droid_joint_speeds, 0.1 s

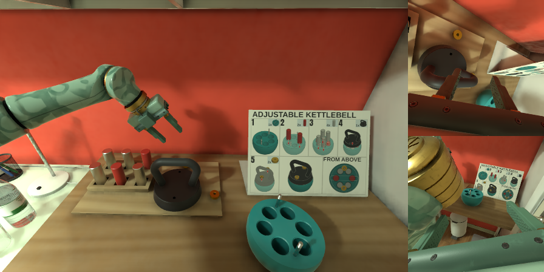R joints -42 -2 112 138 -63 121 -114, 107 -346 282, 80 57 -19, 59 -72 35, 110. L joints 109 65 -87 94 -97 79 33, 591 309 222, 38 -42 -82, 35 -76 55, 56. Torso joints 244. Base. Head 22 31. Camera 190 34 501, 79 32 -52, 37 -93 0

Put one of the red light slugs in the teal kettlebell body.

[0.00, 0.00, 0.00, 0.01, 0.00, -0.01, 0.01, 0.00, 0.25, -0.09, -0.31, -0.30, -0.71, 0.46, -0.57, 0.49, 0.000, 0.000, 0.000, 0.00, 0.00, 0.00]
